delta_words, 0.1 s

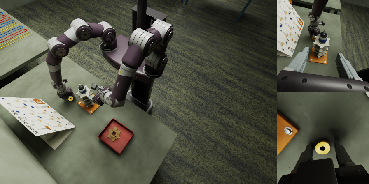R -523 982 518, 1 100 0, -95 1 -32, 58. L -225 668 390, -66 57 49, 59 0 81, 72. Base. Camera 1001, 4 85 52, 100 -4 0

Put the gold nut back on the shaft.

R down 3 tipaway 0 L right 0
